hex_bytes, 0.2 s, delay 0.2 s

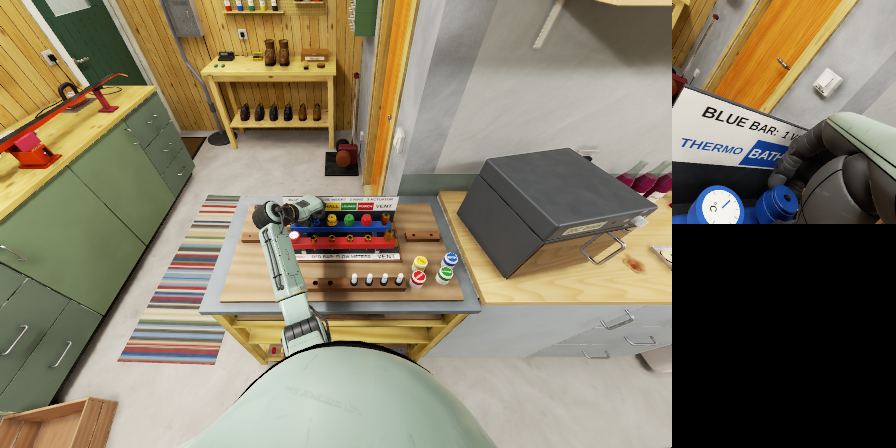R -84 689 625, 20 95 23, 61 -30 73, 27, tips 13 32 148, 33 76 150, 8 80 150, -13 52 68. Base. Head 7 49. Camera 1680, 0 76 66, 100 0 0

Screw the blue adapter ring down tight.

80080080080280E800E5A81B7E88068008008007FD80C804800800800800800800800800
